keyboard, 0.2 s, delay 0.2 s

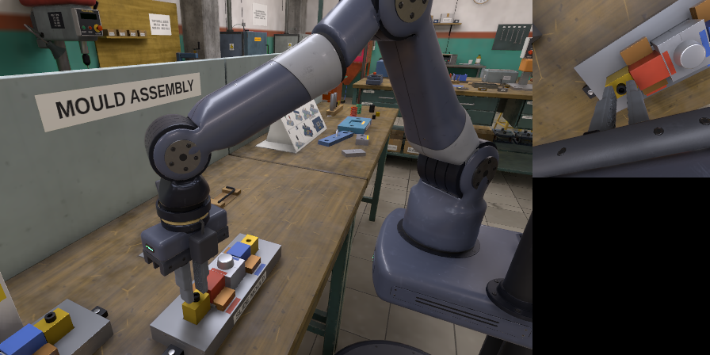R -106 344 361, 0 100 0, 64 -1 77, 16. Base. Camera 423, 0 41 91, 100 -1 0

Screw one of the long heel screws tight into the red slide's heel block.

> d1 f3 s1 q25
